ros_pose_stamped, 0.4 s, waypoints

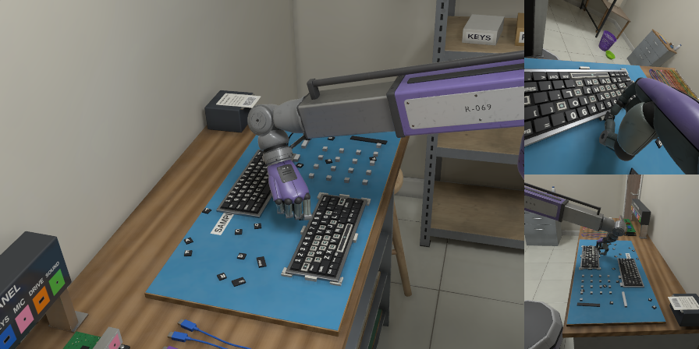R 569 -166 42, -4 -1 -100, -33 94 0, 0, tips 18 35 104, 19 59 104, 7 32 71, -8 29 65, -17 31 57. Base. Camera 570 942 872, 6 -84 -54, -100 -1 -8
pose: {position: {x: 0.5690, y: -0.1663, z: 0.0417}, orientation: {x: 0.168, y: -0.986, z: 0.003, w: 0.019}}
gripper: {position: 0.0000}
thumb: {thumb_x: 0.0183, thumb_y: 0.0348, thumb_z: 0.1045}
index: {index_x: 0.0187, index_y: 0.0593, index_z: 0.1044}
middle: {middle_x: 0.0070, middle_y: 0.0323, middle_z: 0.0707}
ring: {ring_x: -0.0079, ring_y: 0.0287, ring_z: 0.0646}
little: {little_x: -0.0168, little_y: 0.0311, little_z: 0.0567}
base: {forward: 0.0000, left: 0.0000, turn_left: 0.000}

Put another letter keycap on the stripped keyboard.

pose: {position: {x: 0.5086, y: -0.1716, z: 0.0348}, orientation: {x: -0.122, y: -0.992, z: -0.005, w: 0.044}}
gripper: {position: 0.0005}
thumb: {thumb_x: 0.0182, thumb_y: 0.0380, thumb_z: 0.1019}
index: {index_x: 0.0197, index_y: 0.0533, index_z: 0.1012}
middle: {middle_x: 0.0070, middle_y: 0.0326, middle_z: 0.0703}
ring: {ring_x: -0.0081, ring_y: 0.0292, ring_z: 0.0628}
little: {little_x: -0.0163, little_y: 0.0312, little_z: 0.0576}
